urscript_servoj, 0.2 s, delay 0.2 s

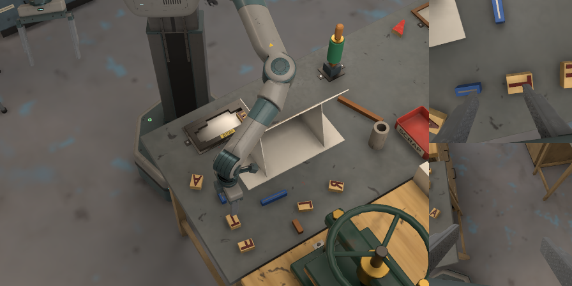R joints -8 129 34 135 -75 56 -124, 489 -278 1400, 52 9 -85, 17 -98 0, 128. L joints 73 26 -89 61 -100 77 -30, 737 235 934, -1 0 -100, 91 41 -1, 70. Torso joints 882. Base. Camera 1621 287 2682, -54 -5 -84, -2 100 -5
servoj([-0.1461, 2.2522, 0.5947, 2.3609, -1.3029, 0.9805, -2.1587]) # right
rq_move(0) # right
servoj([1.2659, 0.4563, -1.5489, 1.0562, -1.7503, 1.3409, -0.5274]) # left
rq_move(116) # left
set_torso([0.882])
set_base([0.000, 0.000, 0.0000])

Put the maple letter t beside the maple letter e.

servoj([-0.1445, 2.2514, 0.5951, 2.3624, -1.3022, 0.9811, -2.1585]) # right
servoj([1.2535, 0.3748, -1.5393, 0.8185, -1.7372, 1.3003, -0.6914]) # left
set_base([0.000, 0.000, -0.0004])
